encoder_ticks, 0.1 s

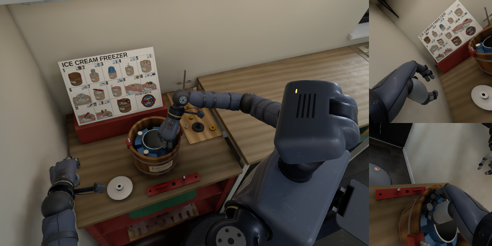R joints 52 30 -57 93 88 -78 -56, 484 -50 171, 3 3 -100, -26 96 2, 15, tips 16 33 124, 23 64 125, 6 63 125, -10 43 56, -22 42 51. L joints 81 75 -86 103 92 -29 -7, 590 314 296, 29 -18 -94, -80 49 -34, 32, tips 14 -24 124, 24 -70 125, 6 -71 125, -10 -40 66, -21 -39 60. Torso joints 723. Base. Camera 105 395 1063, 36 -51 -78, -77 -64 6
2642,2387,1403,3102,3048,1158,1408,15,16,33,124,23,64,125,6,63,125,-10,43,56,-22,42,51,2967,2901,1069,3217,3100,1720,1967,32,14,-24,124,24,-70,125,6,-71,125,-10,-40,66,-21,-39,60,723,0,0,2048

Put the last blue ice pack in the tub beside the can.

2644,2384,1403,3105,3052,1153,1389,0,17,46,120,22,57,123,6,57,123,-10,43,55,-21,42,51,2967,2902,1069,3218,3100,1721,1967,32,15,-24,124,24,-71,125,6,-71,125,-10,-40,66,-22,-39,59,724,0,0,2048
